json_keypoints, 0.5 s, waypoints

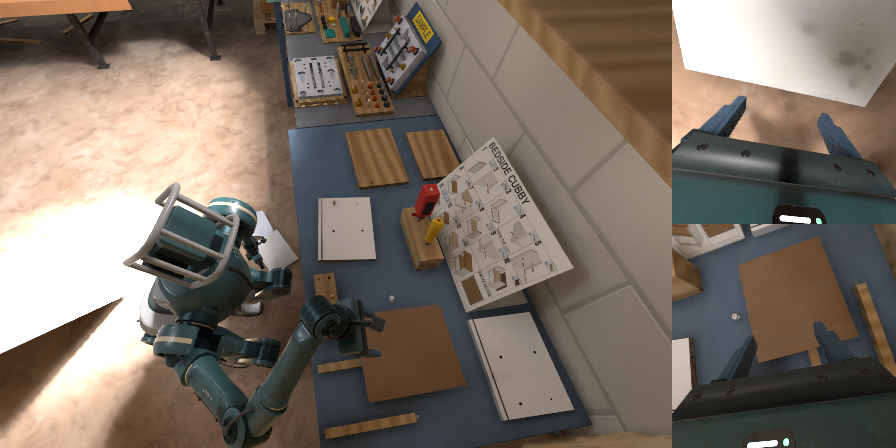R 542 -171 944, 56 8 -82, 16 -99 1, 80. L -50 396 46, 0 1 -100, 67 -74 0, 100. Base. Camera 465 -353 1712, -4 53 -85, 100 9 1
{"right": {"points": [474.2, -180.9, 1043.2, 533.6, -122.0, 943.7, 549.7, -220.6, 945.1]}, "left": {"points": [-49.8, 395.2, 166.0, -9.5, 351.5, 45.7, -89.6, 440.9, 46.3]}, "base": [0.0, 0.0, 0.000]}

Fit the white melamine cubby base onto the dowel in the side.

{"right": {"points": [474.3, -180.9, 1043.1, 533.6, -122.0, 943.6, 549.8, -220.7, 945.0]}, "left": {"points": [-40.6, 403.2, 138.6, -0.4, 359.3, 18.4, -80.1, 448.9, 18.9]}}
